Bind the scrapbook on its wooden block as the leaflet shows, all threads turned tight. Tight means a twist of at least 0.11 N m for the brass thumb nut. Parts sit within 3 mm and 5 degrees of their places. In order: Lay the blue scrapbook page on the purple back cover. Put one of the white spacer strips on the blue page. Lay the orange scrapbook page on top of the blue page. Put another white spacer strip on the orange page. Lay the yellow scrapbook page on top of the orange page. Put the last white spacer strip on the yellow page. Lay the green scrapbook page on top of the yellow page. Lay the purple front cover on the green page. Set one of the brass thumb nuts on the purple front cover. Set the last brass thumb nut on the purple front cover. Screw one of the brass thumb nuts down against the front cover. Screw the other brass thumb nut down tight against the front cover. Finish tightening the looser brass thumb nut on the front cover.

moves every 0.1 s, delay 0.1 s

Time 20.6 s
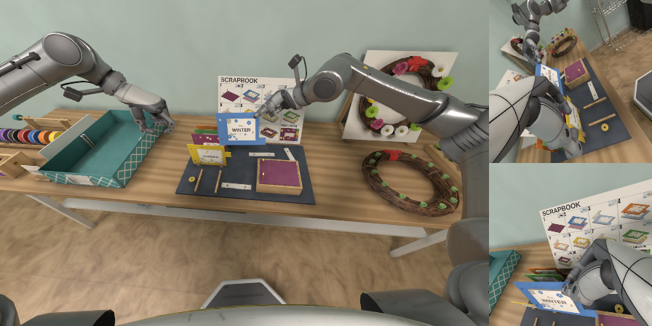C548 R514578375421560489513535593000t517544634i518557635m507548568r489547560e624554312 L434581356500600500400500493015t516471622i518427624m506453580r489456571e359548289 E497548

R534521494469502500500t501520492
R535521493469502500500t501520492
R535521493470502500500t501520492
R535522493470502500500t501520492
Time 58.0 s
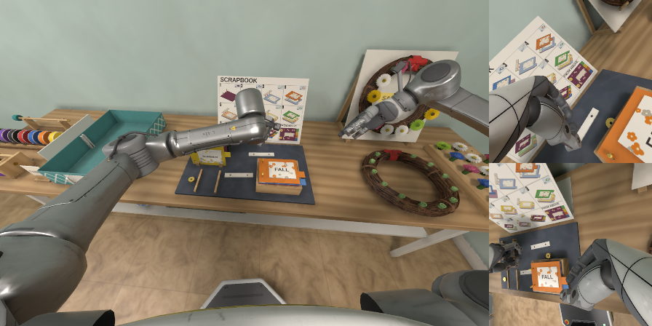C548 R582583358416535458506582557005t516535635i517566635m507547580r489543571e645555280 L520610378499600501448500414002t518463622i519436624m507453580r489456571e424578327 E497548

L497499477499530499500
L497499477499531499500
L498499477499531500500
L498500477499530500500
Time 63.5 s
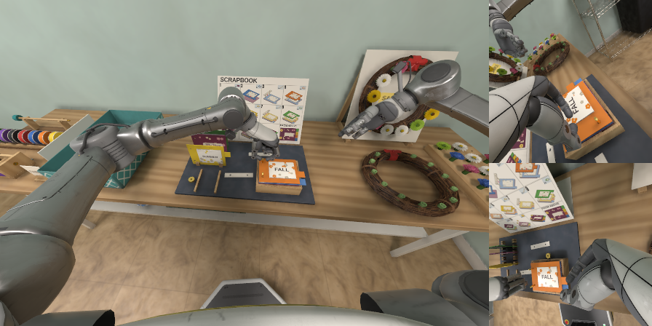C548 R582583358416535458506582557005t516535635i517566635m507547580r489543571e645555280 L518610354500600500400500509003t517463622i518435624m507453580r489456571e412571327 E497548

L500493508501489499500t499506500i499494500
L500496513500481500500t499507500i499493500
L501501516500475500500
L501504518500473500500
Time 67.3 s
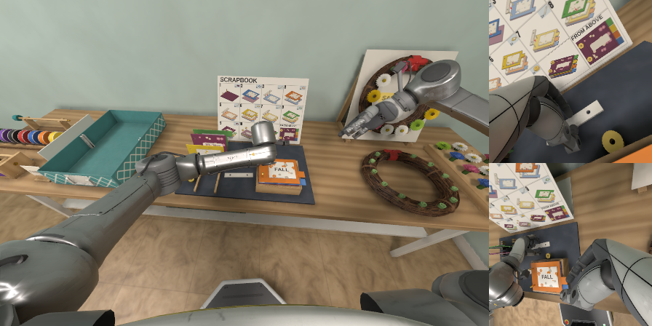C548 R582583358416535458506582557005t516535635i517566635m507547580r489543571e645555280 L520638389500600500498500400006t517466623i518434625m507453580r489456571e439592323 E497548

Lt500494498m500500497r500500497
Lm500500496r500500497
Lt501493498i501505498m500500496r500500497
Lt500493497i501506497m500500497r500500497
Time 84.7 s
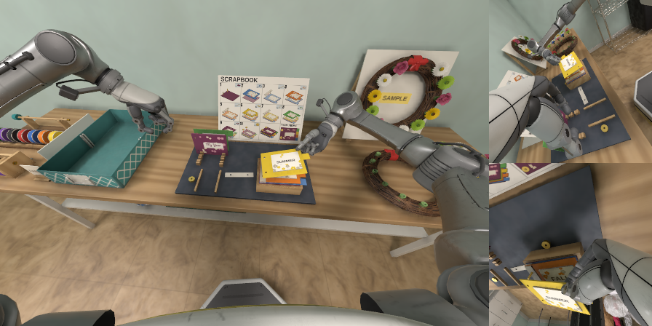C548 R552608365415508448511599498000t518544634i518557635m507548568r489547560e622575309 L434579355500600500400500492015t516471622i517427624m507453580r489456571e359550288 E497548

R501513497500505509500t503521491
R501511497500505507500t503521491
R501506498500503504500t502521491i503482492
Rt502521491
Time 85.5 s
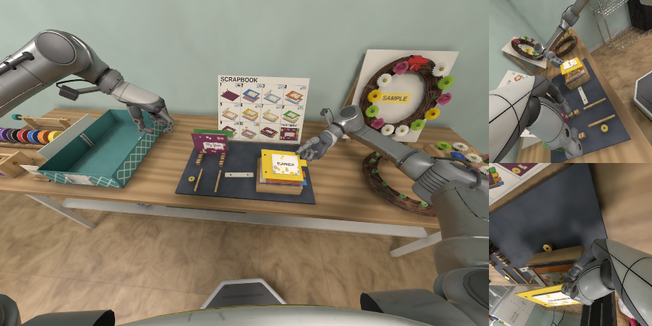C548 R553614365411498454499600497000t518544634i519557635m507548568r489547560e623582305 L434579355500600500400500492015t516471622i517427624m507453580r489456571e359550288 E497548

Rt504521491i503482492
hold
hold
Rt504519492i494481490
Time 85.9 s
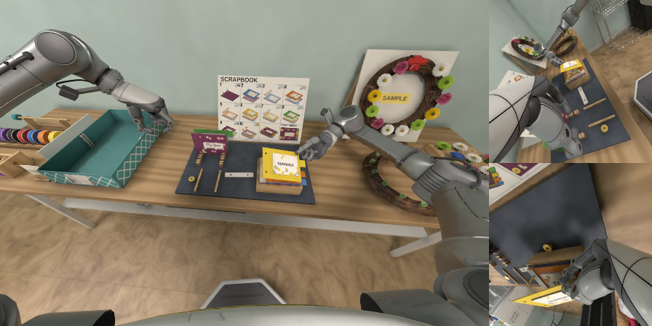C548 R553614365411498454499600497000t518546633i529555635m507548568r489547560e623582305 L434579355500600500400500492015t516471622i517427624m507453580r489456571e359550288 E497548

hold
Rt505518492i495480489
Rt506520492i502481492
Rt506521492i503483493
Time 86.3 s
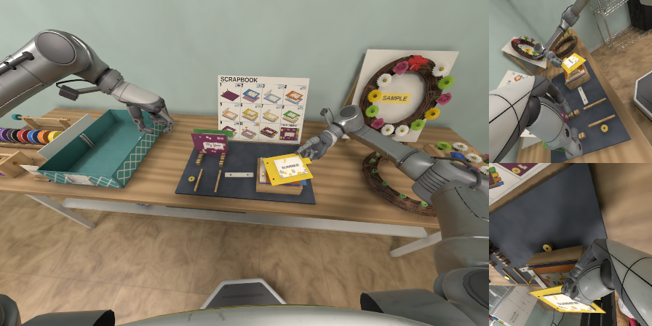C548 R553614365411498454499600497000t517544634i518556635m507548568r489547560e623582305 L434579355500600500400500492015t516471622i517427624m507453580r489456571e359550288 E497548

Rt506522491
R500499498499505500500t506521491
R499498498498510499500t506521491i503482492
R500498497497513498500t506521491
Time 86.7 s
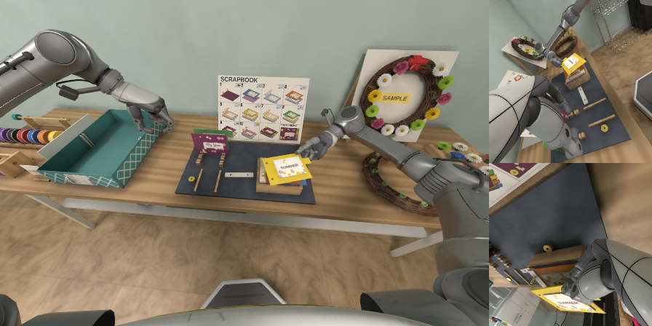C548 R553614365409498458500600496000t518544634i518557635m507548568r489547560e624583303 L434579355500600500400500492015t516471622i517427624m507453580r489456571e359550288 E497548

R500498497497514498500t506521491
R499499498497513498500t506520492i500480491
R499498499498510498500t507520491i500480490
R500499499499506499500t507520491
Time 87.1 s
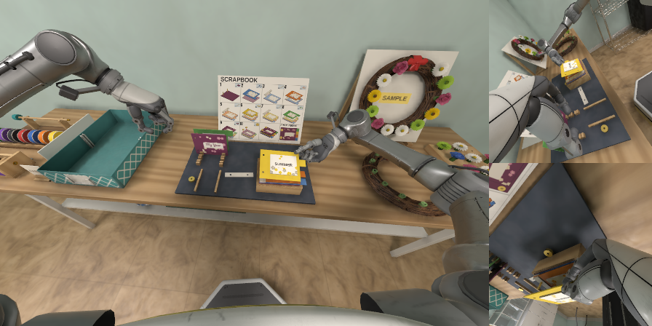C548 R552613365403500476502600492000t518545634i520557635m507548568r489547560e630583297 L434579355500600500400500492015t516471622i517427624m507453580r489456571e358550288 E497548

Rt507520491i502482491
Rt507521491i503483492
Rt507521491
Rt507520492i499480491
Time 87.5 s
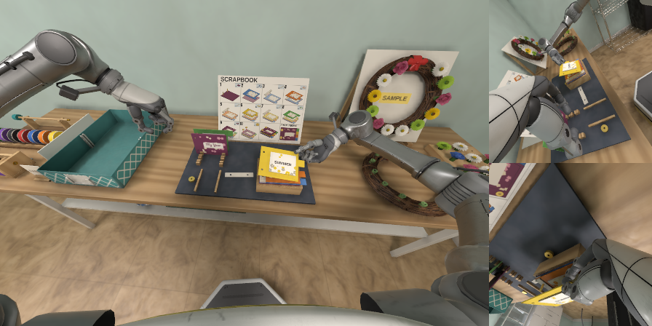C548 R552613365402500480502600491000t518545633i524557635m507548568r489547560e631582295 L434579355500600500400500492015t516471622i517427624m507453580r489456571e359550288 E497548

Rt507519492i498479490
Rt508519492i500480490
R499500499503499502500t508521491i503483492
R499501500507499505500t508521491
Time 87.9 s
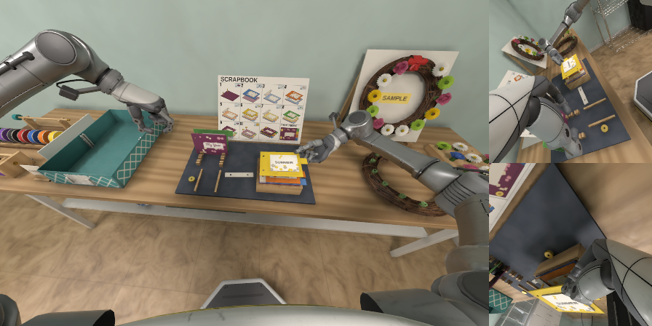C548 R552613365402500479502600492000t518544634i518557635m507548568r489547560e631582295 L434579355500600500400500492015t516471622i517427624m507453580r489456571e359550288 E497548

R500502500508499506500t508521491
R501502500508499506500t508521491
R500502500508499505500t508521491
R500501501508499505500t508521491
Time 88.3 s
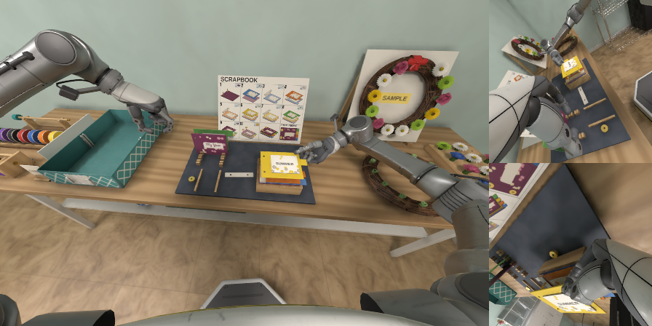C548 R552615366403495477494600504000t518545634i518557635m507549568r489547560e631586293 L434579355500600500400500492015t516471622i517427624m507453580r489456571e358550288 E497548

R499502500508499506500t508521491
R499501500507499506500t508521491
R500500500504499503500t508521491
R500499499502500501500t508521491i503482492
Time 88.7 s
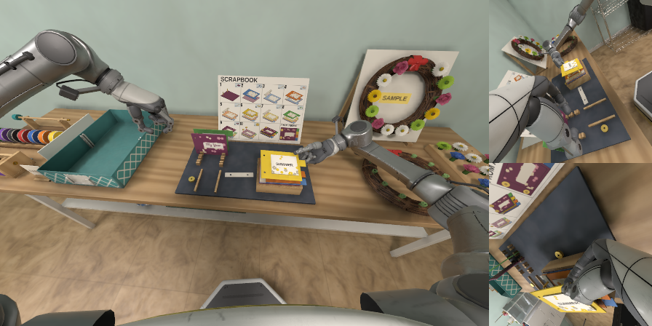C548 R552615366404490475486598514000t518545634i518557635m507549568r489547560e630590291 L434579355500600500400500492015t516471622i517427624m507453580r489456571e359550288 E497548

Rt508521491
Rt508521491
R500499499t508521491
Rt508521491
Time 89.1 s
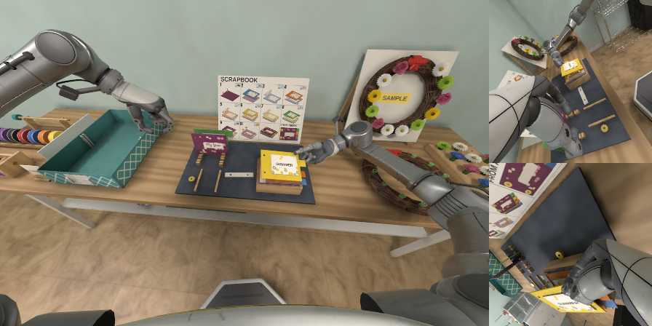C548 R552615366404490475486598515000t518545634i518557635m507549568r489547560e630591291 L434579355500600500400500492015t516471622i517427624m507453580r489456571e359550288 E497548

Rt508521491
R500499499500501500500t508521491
R500499498t508521491
R500499498500502500500t508521491
R500499498500503500500t508521491
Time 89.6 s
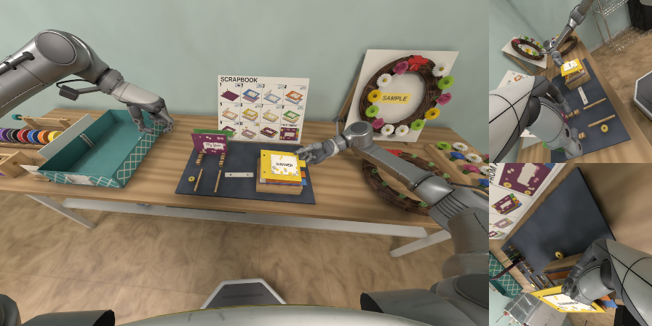C548 R552615366404490476486598515000t518545634i518557635m507549568r489547560e631591290 L434579355500600500400500492015t516471622i517427624m507453580r489456571e359550288 E497548

R501499498t508521491
R501499498500502499500t508521491
R500499498t508521491
R500499498499501498500t508520491
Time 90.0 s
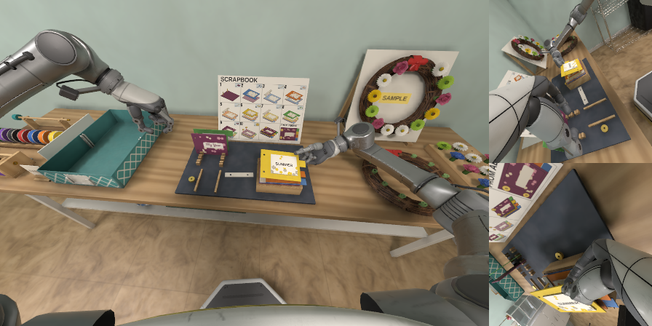C548 R552615366403491479487598516000t518545634i518557635m507549568r489547560e632591288 L434579355500600500400500492015t516471622i517427624m507453580r489456571e359550288 E497548

R500499498499501497500t508520491
R500498498500501497500t508520491
R500499498500500498500t508520492
R500499498500500498500t508520492
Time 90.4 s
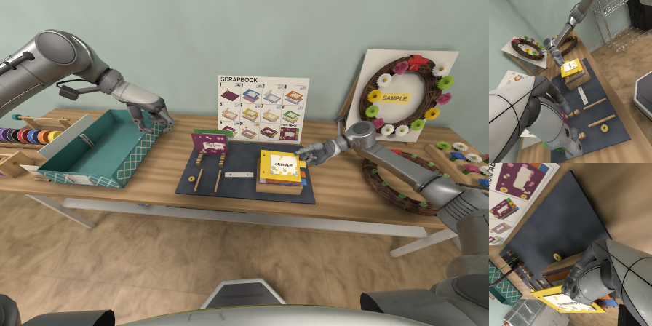C548 R552615365402494480491598515000t518545634i518557635m507549568r489547560e633589288 L434579355500600500400500492015t516471622i517427624m507453580r489456571e359550288 E497548

R500499498500501497500t508520492
R500498498500501497500t508520491
Rt508520491
R500499499t508520491
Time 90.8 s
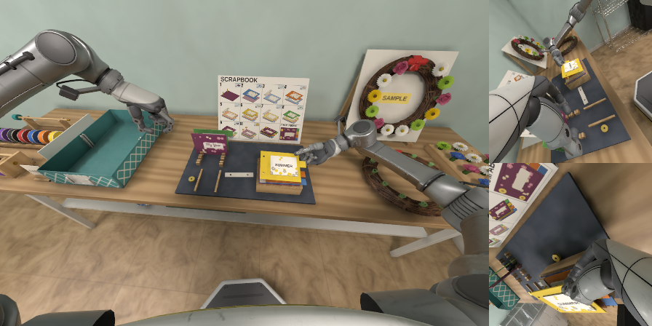C548 R552615365402498481495599515000t518545634i518557635m507549568r489547560e634587288 L434579355500600500400500492015t516471622i517427624m507453580r489456571e359550288 E497548

Rt508520492
Rt508520492
Rt508520492
R500500499498500499500t508520491
R500500499495500497500t508520491
R500499499495501496500t508520491
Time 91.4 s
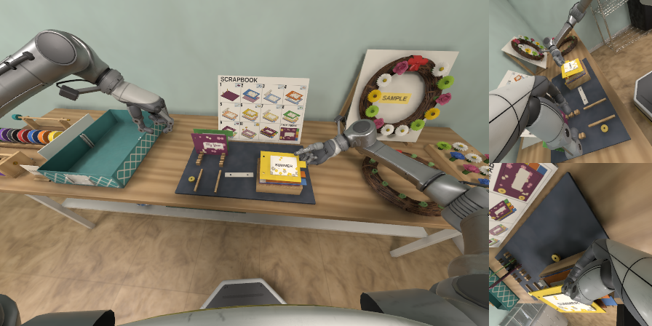C548 R552616365402498481495599514000t518545634i518557635m507549568r489547560e634587288 L434579355500600500400500492015t516471622i517427624m507453580r489456571e358550288 E497548

R499499499495501496500t508520492
R499499499495500497500t508520492
R500500499495500497500t508520492
R500500500495500497500t508520492
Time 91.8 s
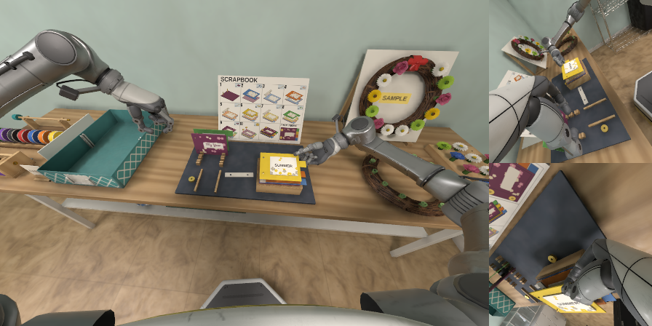C548 R552616365402502482501600506000t518545634i518557635m507549568r489547560e633584291 L434579355500600500400500492015t516471622i517427624m507453580r489456571e359550288 E497548

R500499500495500496500t508520491
R499499499494501496500t508520491
R499499499495501497500t508520491
R500500499495500497500t508520492
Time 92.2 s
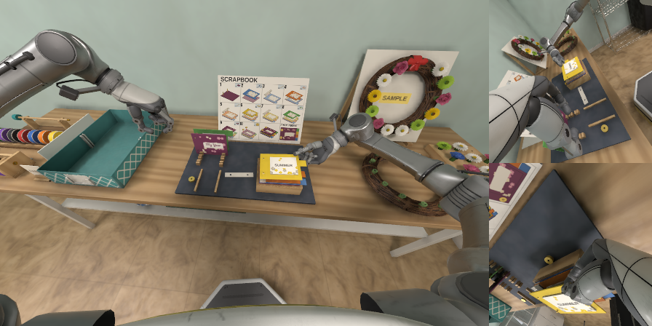C548 R552616365402505482506600497000t518545634i518557635m507549568r489547560e633582293 L434579355500600500400500492015t516471622i517427624m507453580r489456571e359550288 E497548

R500500499495500497500t508520492
R500499499497500498500t508520492
R500499499499500499500t508520492
Rt508520492
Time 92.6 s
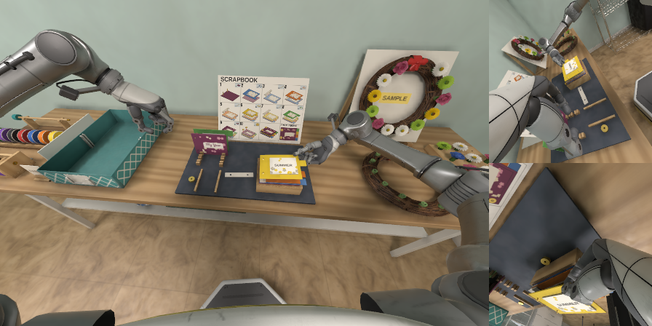C548 R552617365402508482510599491000t518545634i518557635m507549568r489547560e632581295 L434579355500600500400500492015t516471622i517427624m507453580r489456571e359550288 E497548

Rt508520492
Rt508520491
R500500499t508520491
R500500498t508520492
Rt508520492
Rt508520492
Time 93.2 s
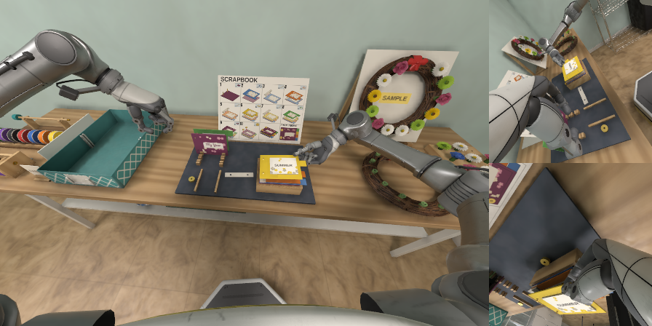C548 R552617365402508482510599491000t518545634i518557635m507549568r489547560e632581295 L434579355500600500400500492015t516471622i517427624m507453580r489456571e359550288 E497548

Rt508520492
Rt508520492
Rt508520492
Rt508520492
Rt508520492
R500498499500500498500t508520492
R500498500500499497500t508520491
Rt508520491
Rt508520492
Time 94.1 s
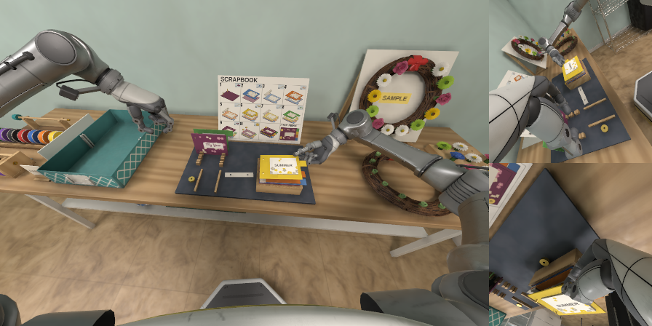C548 R552617365402510482512599491000t518545634i518557635m507549568r489547560e632580296 L434579355500600500400500492015t516471622i517427624m507453580r489456571e359550288 E497548

Rt508520492
Rt508520492
Rt508520492
Rt508520492
Rt508520492
R500499499500499499500t508520492
Rt508520492
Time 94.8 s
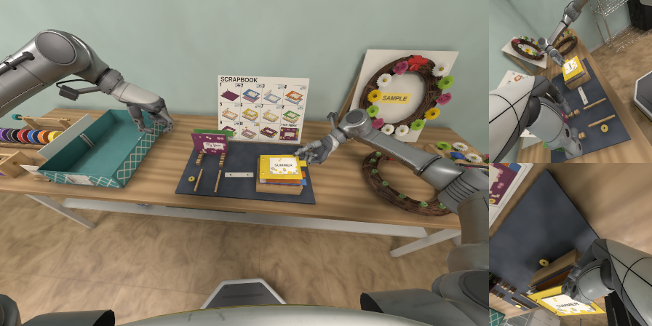C548 R552617365402511481513599491000t518545634i518557635m507549568r489547560e632580296 L434579355500600500400500492015t516471622i517427624m507453580r489456571e359550288 E497548

R500499499500499500500t508520492
R500499499500498500500t508520492
Rt508520492
R499499499501499500500t508520492
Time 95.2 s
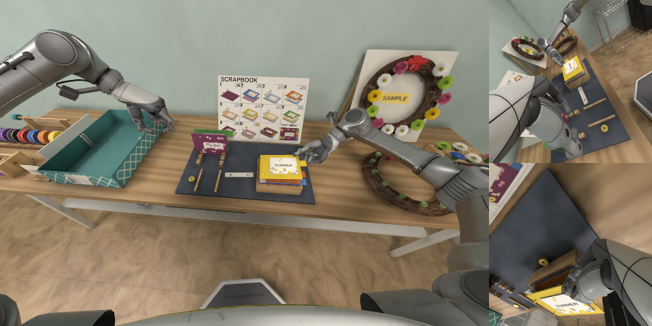C548 R552617365403511479514599491000t518545634i518558635m507549568r489547560e631580297 L434579355500600500400500492015t516471622i517427624m507453580r489456571e359550288 E497548

Rt508520492
R500499499500499500500t508520492
Rt508520492
Rt508520492
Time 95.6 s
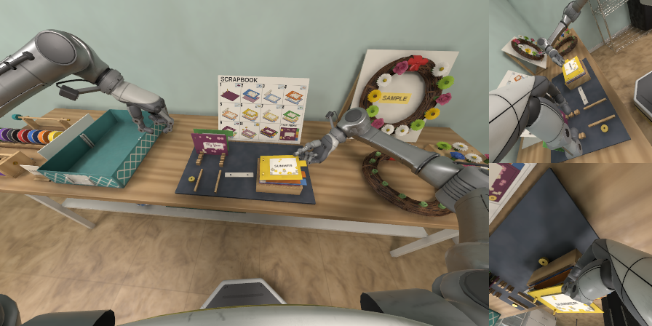C548 R552617365403511478514599492000t518545634i518558635m507549568r489547560e631580297 L434579355500600500400500492015t516471622i517427624m507453580r489456571e359550288 E497548

Rt506515494i502486494
R499499499500500499500t502505498i500495498
R499498499500500498500t500499500i500501500
hold
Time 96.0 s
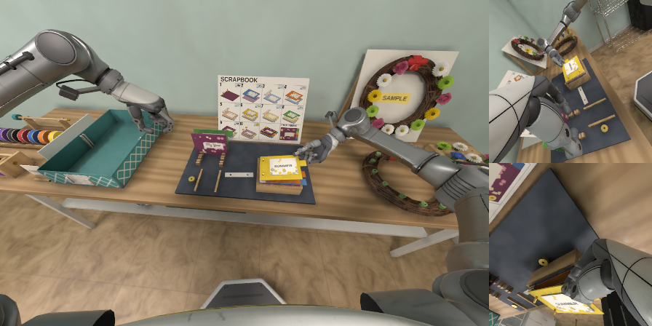C548 R552617365403512478515599491000t517544634i518558635m507549568r489547560e631579297 L434579355500600500400500492015t516471622i517427624m507453580r489456571e359550288 E497548

R500497499500500499500i500501500
R500496499t500499500
R501495499t500497500i500502500
R506496500t499493500i500506500m500499503r500499503
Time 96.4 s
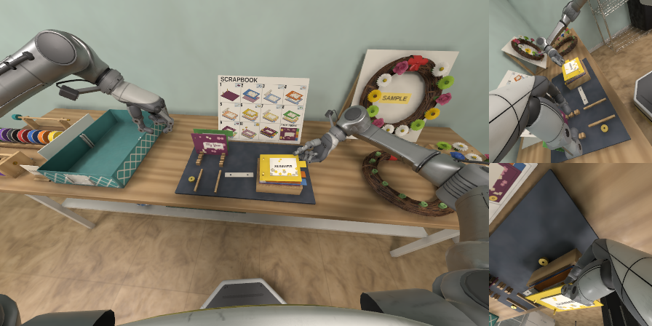C548 R552616365403514478516598491000t517542634i518560635m507549568r489547560e631578298 L434579355500600500400500492015t516471622i517427624m507453580r489456571e359550288 E497548

R512497502i499507500m500498505r500499505 L501500499500499500500
R515494502i499505500m500499508r500499506 L508506499500494500500
R515488502r500499506 L516513500500489500500
R515473500501499500500i500499500m500500505r500499505 L523518500500485500500
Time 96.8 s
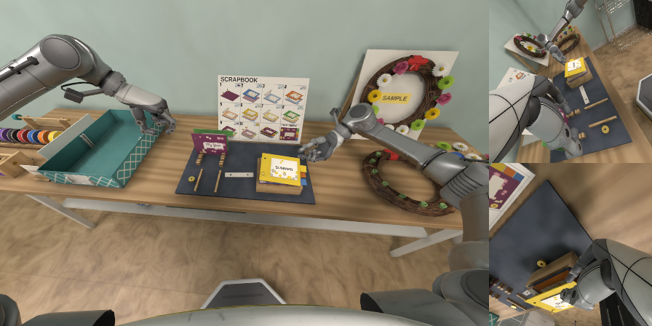C548 R557614366403514478516598491005t516536634i517567635m507547575r489546566e632577297 L436581355500600500401500486015t516471622i517427624m507453580r489456571e358551288 E497548

R515461497504497500500m500499503r500498504 L526520500501482500500
R520459493512492500500m500500502 L527521500501481500500
R526464491520488500500m500501502 L527521500501481500500
R529469489524486501500m500501502r500500501 L528521500501480500500
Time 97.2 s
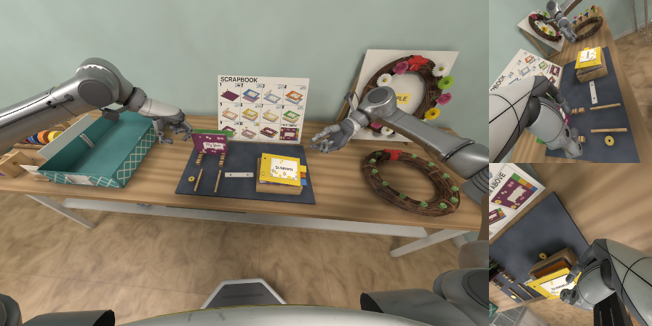C548 R565599365405517472516599505004t516536634i517566635m507546579r489543571e636570295 L447590356500600499408499461015t516471622i517427624m507453580r489456571e360554289 E497548

R528471489525485501500 L529521500501480500500
R527471489525485501500 L528521500501481499500
R525472490523486501500 L527522500501481499500
R520478492518489500500 L528522500501481500500
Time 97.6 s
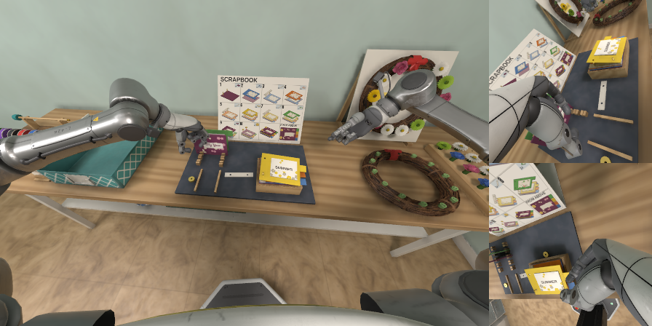C548 R577587360413529461510590543004t516536634i517566635m507547580r489544571e642562286 L459599356500600500423500436015t516471622i517427624m507453580r489456571e364563295 E497548

R513485494512493500500 L528521501501480500500
R506493497506496500500 L528521501501480500500
L527522500500481500500
L527522501500481500500
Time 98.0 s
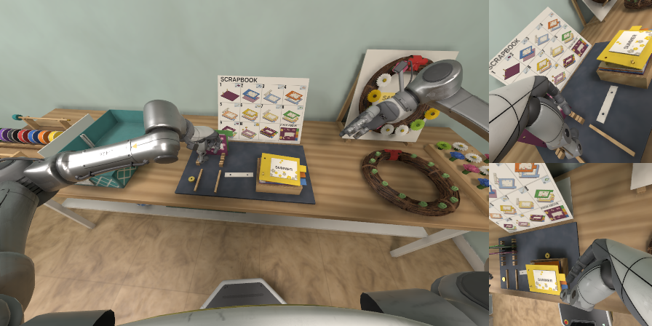C548 R583582358417536458506582558004t516536634i517566635m507547580r489544571e645559281 L471609357500600500445500417015t516471622i517427624m507453580r489456571e374575303 E497548

L527522501501481500500
L527522500501481500500
L527521500501481500500
L527521500501480501500
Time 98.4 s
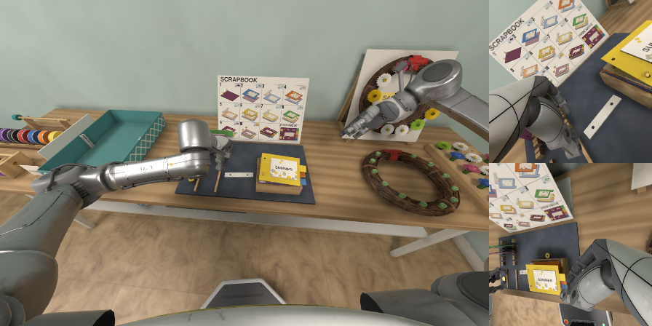C548 R583582358417536458506582557004t516536634i517566635m507547580r489544571e645559281 L483619358501600500470500404015t516471622i517427624m507453580r489456571e389588309 E497548

L526521500500481501500
L522518500500485500500
L516513500501489500500
L508506499501494500500
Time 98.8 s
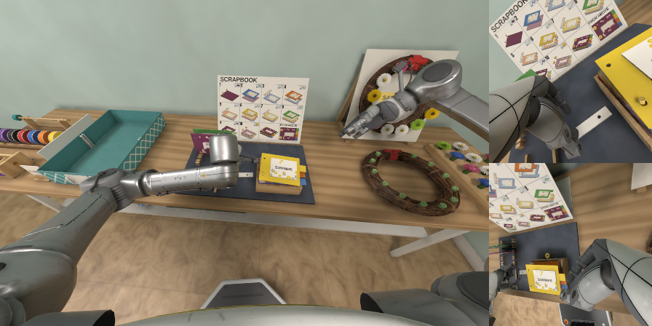C548 R582583358417535458506582557004t516536634i517566635m507547580r489544571e645559281 L493627358500600500495500400015t516471622i517427624m507453580r489456571e406598313 E497548

L502502499500498500500
hold
hold
hold
hold
